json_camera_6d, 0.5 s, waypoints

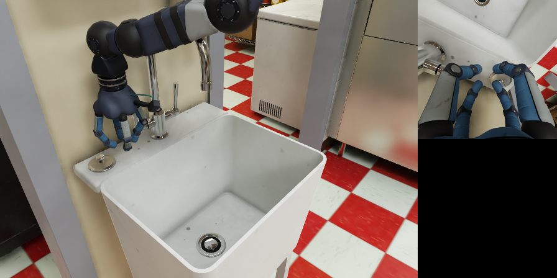R -210 2 793, -2 80 60, -89 27 -38, 33, tips 0 -25 147, 25 0 146, 0 25 146, -25 0 146. Base. Camera 1364, -1 -83 -56
{"arm": {"position": [-0.210, 0.002, 0.793], "rotation": [0.463, 0.541, -0.702, -0.886, 0.267, -0.378], "gripper": 0.033, "thumb": [0.000, -0.025, 0.147], "index": [0.025, 0.000, 0.146], "middle": [0.000, 0.025, 0.146], "ring": [-0.025, 0.000, 0.146]}, "base": [0.000, 0.000, 0.000]}

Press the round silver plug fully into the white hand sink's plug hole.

{"arm": {"position": [-0.226, 0.005, 0.785], "rotation": [0.368, 0.592, -0.717, -0.925, 0.157, -0.345], "gripper": 0.034, "thumb": [0.000, -0.025, 0.147], "index": [0.025, 0.000, 0.147], "middle": [0.000, 0.025, 0.146], "ring": [-0.025, 0.000, 0.147]}, "base": [0.000, 0.000, 0.000]}
